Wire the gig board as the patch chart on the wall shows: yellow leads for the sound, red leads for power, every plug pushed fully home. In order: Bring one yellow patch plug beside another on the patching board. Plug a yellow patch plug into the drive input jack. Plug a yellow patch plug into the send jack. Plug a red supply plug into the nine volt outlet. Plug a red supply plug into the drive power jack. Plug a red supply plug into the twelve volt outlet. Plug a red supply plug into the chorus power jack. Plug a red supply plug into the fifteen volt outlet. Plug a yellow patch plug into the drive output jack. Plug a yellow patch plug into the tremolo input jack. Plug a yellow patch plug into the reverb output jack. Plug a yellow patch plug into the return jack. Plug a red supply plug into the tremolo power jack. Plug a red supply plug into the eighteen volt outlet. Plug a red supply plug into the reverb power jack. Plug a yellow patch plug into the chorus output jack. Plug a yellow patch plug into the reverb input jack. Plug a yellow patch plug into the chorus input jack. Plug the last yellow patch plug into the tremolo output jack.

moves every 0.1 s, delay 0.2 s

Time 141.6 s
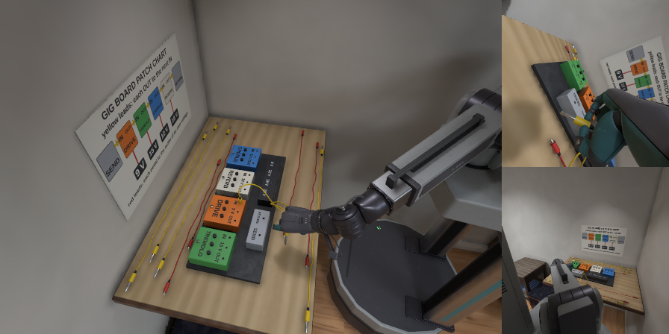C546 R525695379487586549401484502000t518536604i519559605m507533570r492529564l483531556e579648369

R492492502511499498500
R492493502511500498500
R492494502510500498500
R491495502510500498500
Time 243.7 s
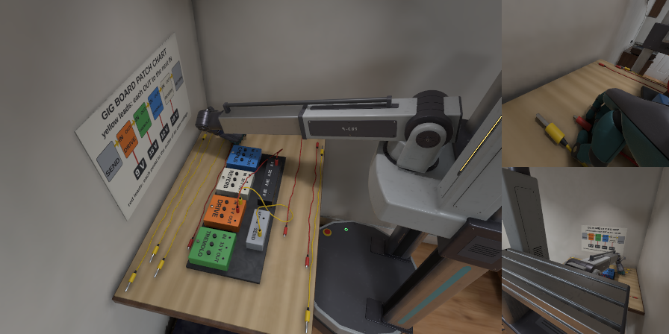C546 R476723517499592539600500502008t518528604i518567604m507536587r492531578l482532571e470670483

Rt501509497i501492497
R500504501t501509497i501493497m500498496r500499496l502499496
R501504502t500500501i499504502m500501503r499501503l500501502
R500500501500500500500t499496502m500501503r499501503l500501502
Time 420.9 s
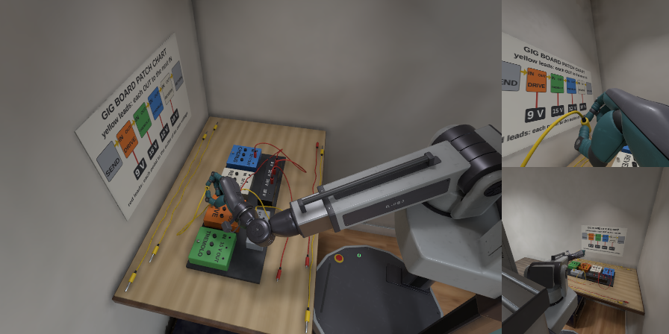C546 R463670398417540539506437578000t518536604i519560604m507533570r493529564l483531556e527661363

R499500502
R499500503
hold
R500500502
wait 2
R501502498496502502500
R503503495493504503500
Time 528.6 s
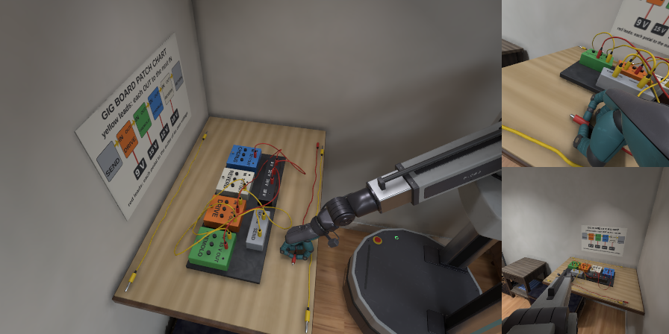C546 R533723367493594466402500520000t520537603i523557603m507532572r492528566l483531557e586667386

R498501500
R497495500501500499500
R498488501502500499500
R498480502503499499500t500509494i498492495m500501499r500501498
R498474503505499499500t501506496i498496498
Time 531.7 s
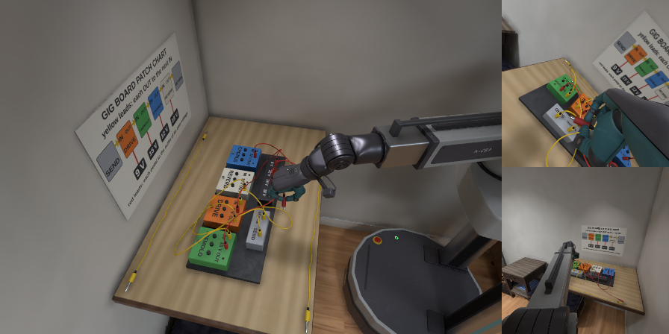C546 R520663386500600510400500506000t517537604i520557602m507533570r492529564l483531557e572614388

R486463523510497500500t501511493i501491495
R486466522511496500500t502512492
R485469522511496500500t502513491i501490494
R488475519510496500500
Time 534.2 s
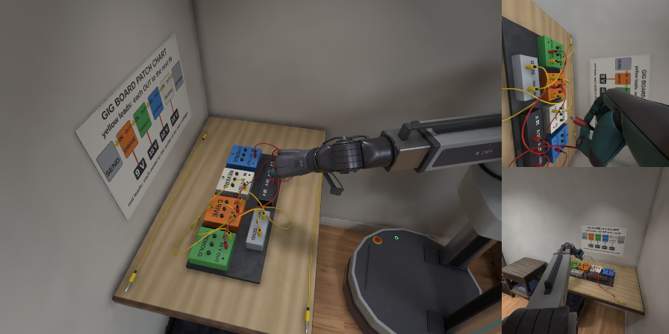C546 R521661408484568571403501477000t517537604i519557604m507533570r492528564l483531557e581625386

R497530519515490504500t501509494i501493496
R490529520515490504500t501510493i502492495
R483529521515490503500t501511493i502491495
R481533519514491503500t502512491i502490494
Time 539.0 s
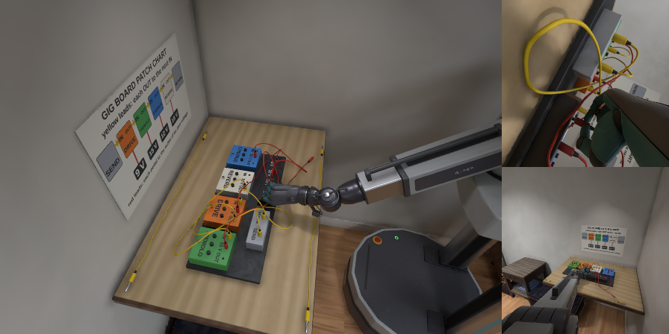C546 R513701424455531584412501453000t516538604i519557603m507533570r492528564l483531557e581671398

R500507502t504517489i501485489
R500506502
R499507502t504517488
R499507502i503485489
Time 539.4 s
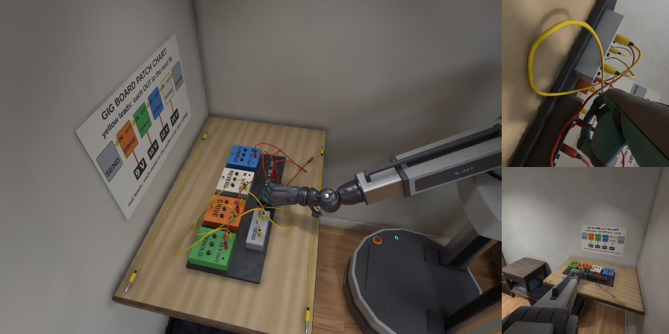C546 R513702424455531584412501453000t516538604i520557603m507533570r492528564l483531557e581672398

R500508502
R499508502
R499507502
hold
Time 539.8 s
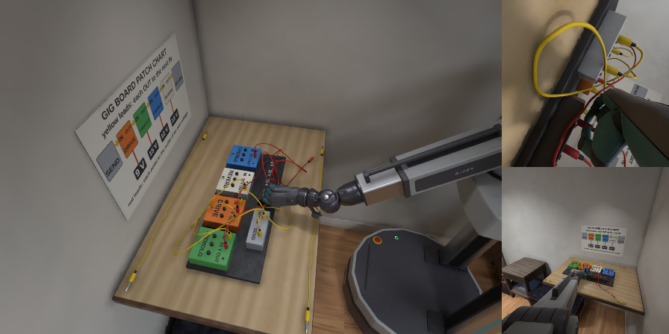C546 R513704424455531584412501453000t514538604i519557603m507533570r492528564l483531557e581673398

hold
hold
R499501502
R499498502
hold
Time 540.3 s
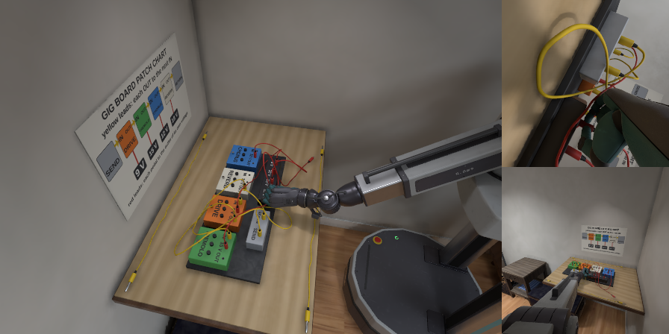C546 R513704424455531584412501453000t514538604i519557603m507533570r492528564l483531557e581673398

R499498502
hold
R499499501
hold
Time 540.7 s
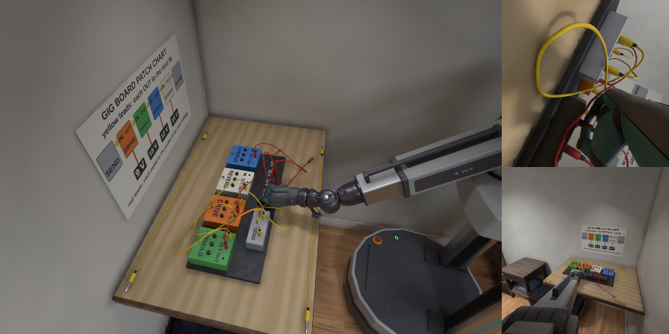C546 R513704424455531584412502453000t516537604i519557603m507533570r492528564l483531557e581673398

R500500501
hold
hold
hold
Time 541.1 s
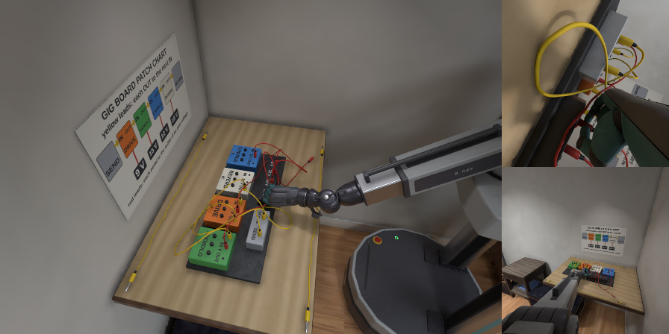C546 R513704424455531584412502453000t516537604i519556603m507533570r492528564l483531557e581673398

Rt502513492i502489493r500500499
Rt501504498i501497498
Rt500499500i499500500r499500500
Ri499501500r499500500
Rt500498500i499501500r500500499
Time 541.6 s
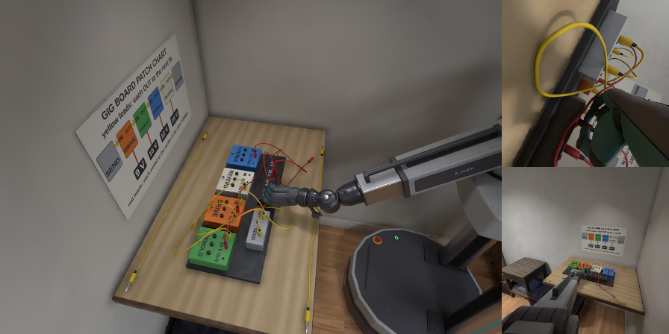C546 R513704424455531584412501453000t516537604i520557603m507533570r493528564l483531557e581673398

Ri500502500r500500499
Rt500496500i499504501
Rt501493501i499509502m500500503r500500503l500500502
Rt501493500i499510502m500501510r499501506l500500509
Rt501496499i499506501m500501507l500500506
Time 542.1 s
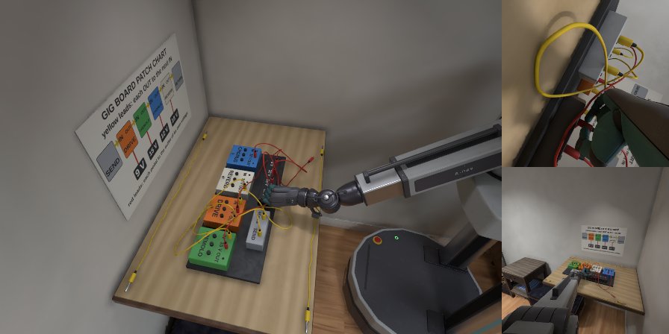C546 R513704424455531584412501453000t516534604i519560604m507533570r492528564l483531557e581673398

Rm500502510r499502509l499501509
Rm500503508
Ri500499500m500502507r500502505l500501506
Rr500501503
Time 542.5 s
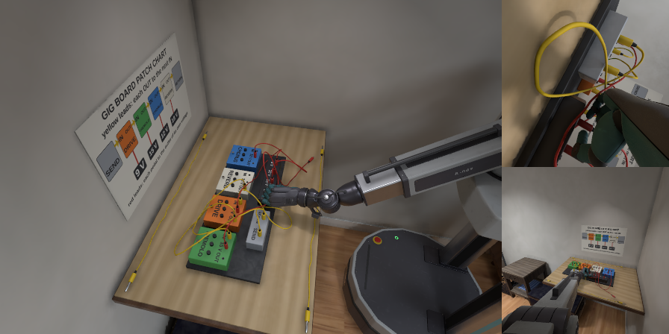C546 R513704424455531584412501453007t517528604i518568605m507534580r491530574l482531565e581673398

Rm500501502l500501502
Rl500501502
hold
R500499500
R504497493500498500500
R509491486500497500500
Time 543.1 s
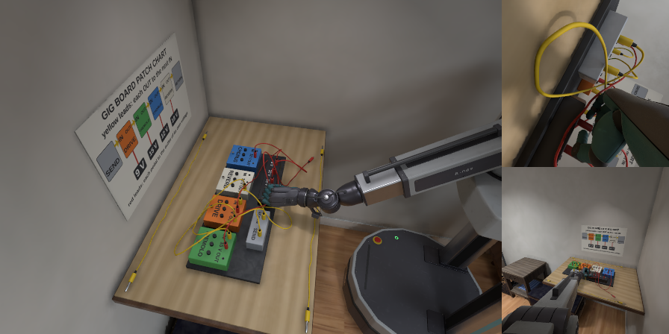C546 R513704424455531584412501453008t518528604i518567605m507536586r491531578l482532570e581673398

R514479482502498501500
R516467483505499501500
R514458487510502499500
R512453493513504497500
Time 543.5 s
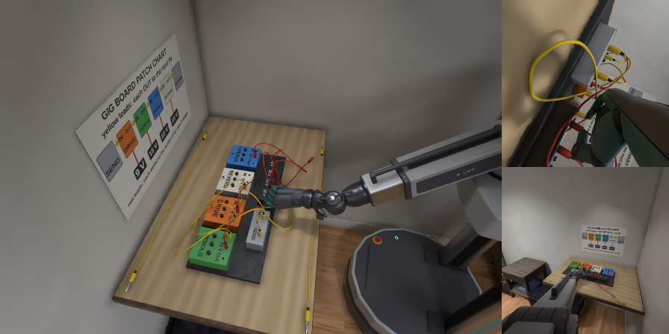C546 R517697418453529583413502450008t518528604i518567605m507536586r491531578l482532570e588666393

R510453501514507496500
R509455508514509494500
R509460514513510491500
R509466517511510490500
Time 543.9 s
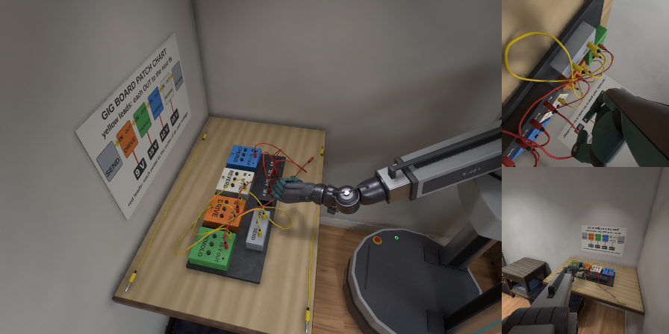C546 R522677416459515590411514458008t518528604i518567605m507536586r491531578l482532570e590652387

R507475515509508491500
R505483513506507491500
R504488512505506492500
R504489512505505492500
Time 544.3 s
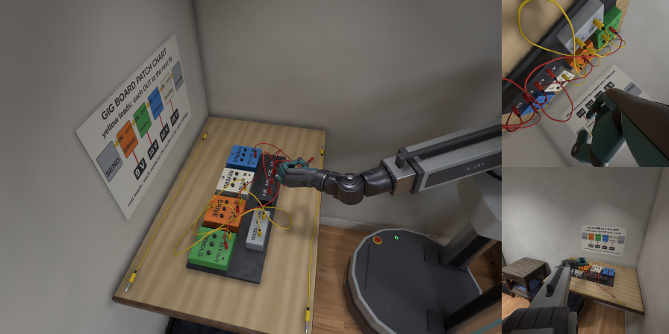C546 R526664422472506596410532472008t518528604i518567605m507536586r491531578l482532570e588642386

R505492512504505491500
R505495511503505490500
R505497511503504490500
R505498511503504490500
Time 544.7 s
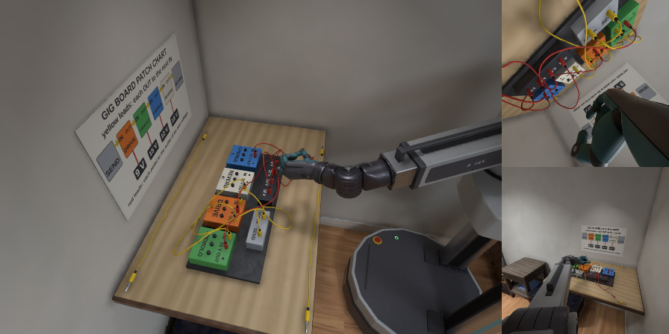C546 R529660426480503598413545481008t518528604i518567605m507536586r491531578l482532570e585638387

R506499512502504489500
R506500512501504489500
R506500512501503489500
R505500512501503490500
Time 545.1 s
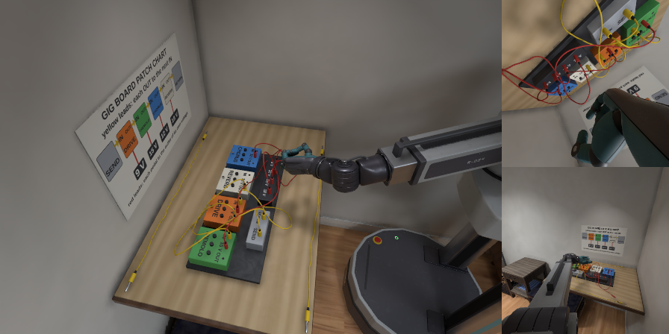C546 R531659431485501599420559488008t518528604i518567605m507536586r491531578l482532570e583635389

R506500513501503490500
R506501513500503489500
R506501513500503489500
R506501514500503489500
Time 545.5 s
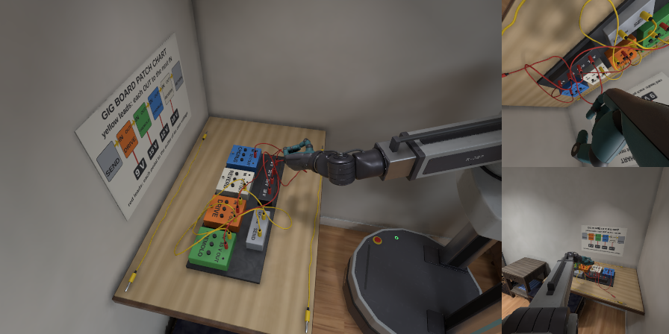C546 R534659436490501599429570492008t518528604i518567605m507536586r491531578l482532570e581633392

R507501514499502489500
R507501513499502490500
R506500513499502490500
R506500514498502489500
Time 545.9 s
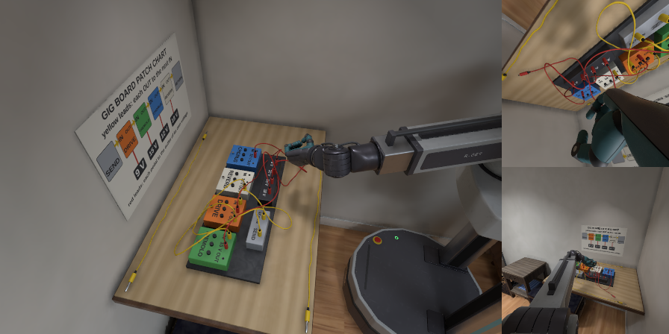C546 R537660441493503600442581494008t518528604i518567605m507536586r491531578l482532570e578631396

R506501514498501489500
R507501513498501489500
R507501513497501490500
R506501513497501490500
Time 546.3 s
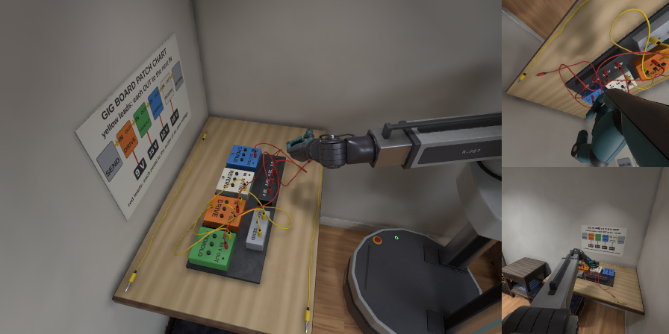C546 R540660446495505600455589493008t518528604i518567605m507536586r491531578l482532570e576628400

R506501513497500489500
R506501512496500489500
R506501512496500490500
R505501512496500490500
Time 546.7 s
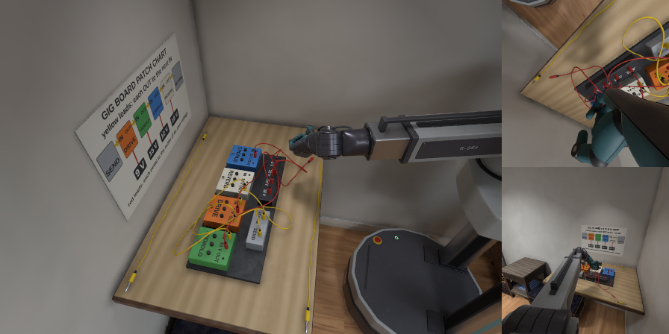C546 R543661451497510599469595489008t518528604i518567605m507536586r491531578l482532570e574626405

R505502511496499490500
R505502510495499490500
R505502510495499490500
R505502510495499491500
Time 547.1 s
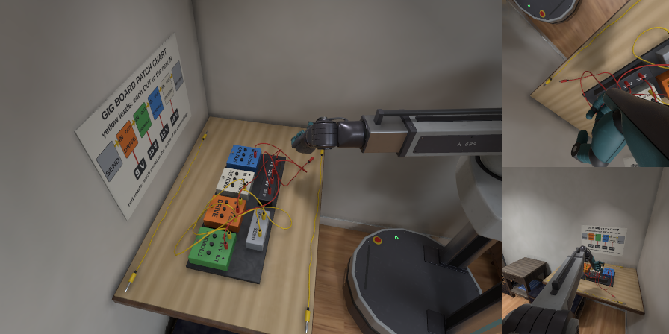C546 R545662455498516599484597484008t518528604i518567605m507536586r491531578l482532570e572624410

R504503509495498491500
R504504509494498491500
R504504509494498491500
R504505509494498491500
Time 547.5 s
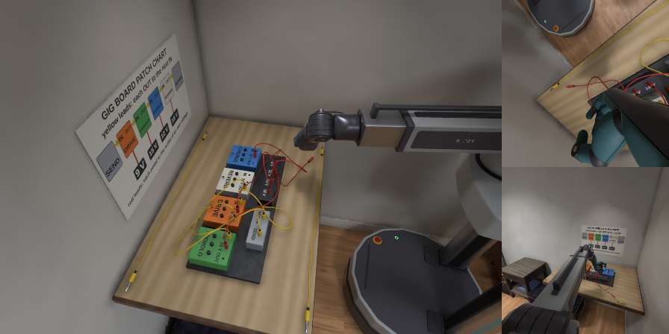C546 R547663459498524597498597476008t518528604i518567605m507536586r491531578l482532570e570623416

R504506509494498491500
R504506509494498491500
R504506509494498492500
R504507509494497492500
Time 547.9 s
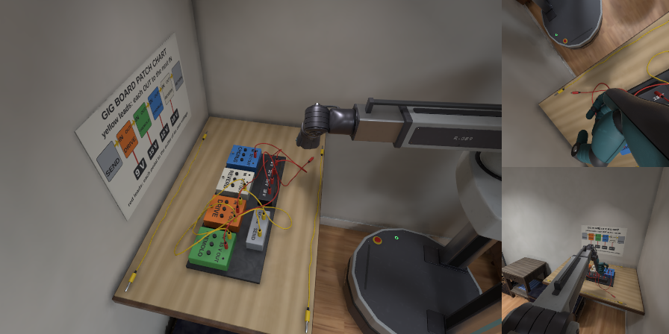C546 R549665462499532595511594468008t518528604i518567605m507536586r491531578l482532570e568623421

R504507508494497492500
R504508508493498492500
R503508508493498492500
R503508508493497492500
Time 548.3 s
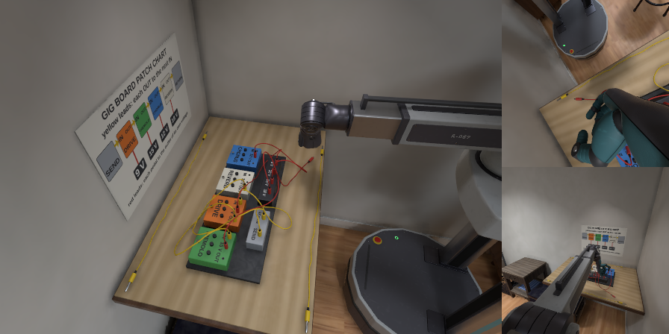C546 R551668465499540592524589461008t518528604i518567605m507536586r491531578l482532570e566624426

R503508508493497493500
R504509508492497493500
R503510508492497493500
R503510508492497493500
